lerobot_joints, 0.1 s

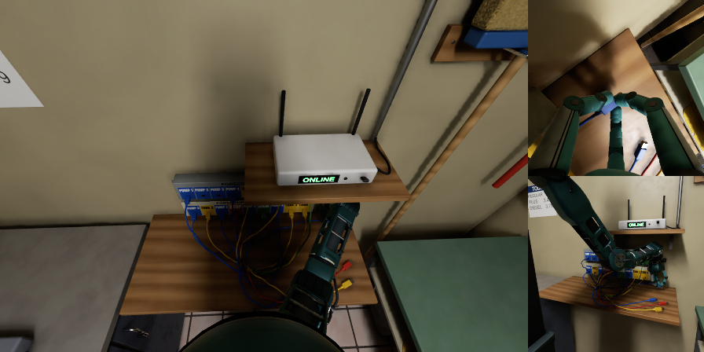R joints 31 30 70 27 -67 113, 572 -269 931, 13 -26 -96, -89 -45 1, 9, tips 0 -14 152, 6 3 149, -15 9 152. Torso joints 779. Base. Camera 110 -2 1678, 68 -2 -73, -3 -100 0
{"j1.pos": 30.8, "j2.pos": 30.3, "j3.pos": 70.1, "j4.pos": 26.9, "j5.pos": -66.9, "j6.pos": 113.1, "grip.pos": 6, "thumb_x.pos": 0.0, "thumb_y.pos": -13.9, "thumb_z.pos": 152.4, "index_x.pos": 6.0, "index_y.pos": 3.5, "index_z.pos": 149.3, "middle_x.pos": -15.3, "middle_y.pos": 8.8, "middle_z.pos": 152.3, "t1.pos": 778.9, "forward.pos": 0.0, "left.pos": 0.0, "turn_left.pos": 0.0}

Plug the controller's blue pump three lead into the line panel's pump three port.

{"j1.pos": 30.8, "j2.pos": 30.2, "j3.pos": 70.1, "j4.pos": 26.9, "j5.pos": -66.9, "j6.pos": 113.1, "grip.pos": 0, "thumb_x.pos": -1.0, "thumb_y.pos": -2.9, "thumb_z.pos": 146.4, "index_x.pos": 5.0, "index_y.pos": 4.5, "index_z.pos": 149.2, "middle_x.pos": -2.3, "middle_y.pos": -0.7, "middle_z.pos": 144.3, "t1.pos": 779.0, "forward.pos": 0.1, "left.pos": 0.0, "turn_left.pos": 0.0}
